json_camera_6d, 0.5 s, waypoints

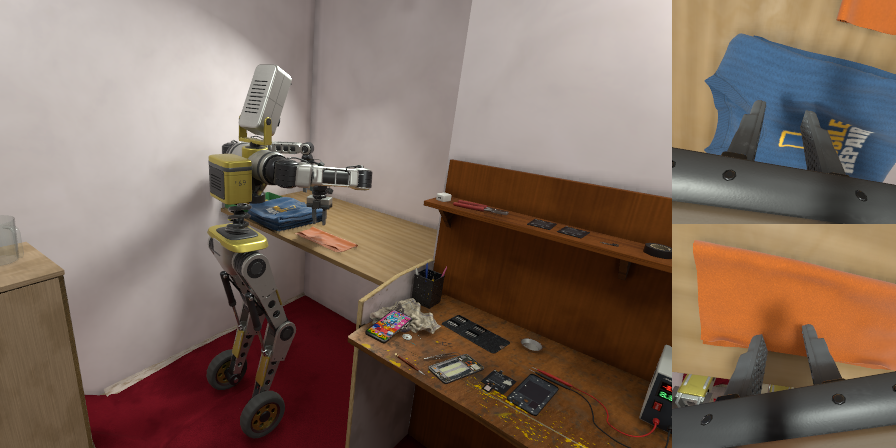R -78 -10 1853, -2 94 33, 94 13 -32, 36. L -143 -180 2050, 1 95 30, -70 23 -68, 36. Base. Camera 1492, 6 -95 -32
{"right": {"position": [-0.078, -0.010, 1.853], "rotation": [0.343, -0.304, 0.888, 0.939, 0.134, -0.317], "gripper": 0.036}, "left": {"position": [-0.143, -0.180, 2.050], "rotation": [0.717, 0.202, -0.667, -0.697, 0.227, -0.680], "gripper": 0.036}, "base": [0.000, 0.000, 0.000]}

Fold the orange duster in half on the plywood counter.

{"right": {"position": [-0.122, -0.013, 1.901], "rotation": [0.604, -0.222, 0.765, 0.796, 0.204, -0.569], "gripper": 0.036}, "left": {"position": [-0.139, -0.189, 2.074], "rotation": [0.718, 0.200, -0.667, -0.696, 0.219, -0.683], "gripper": 0.036}, "base": [0.000, 0.000, 0.000]}
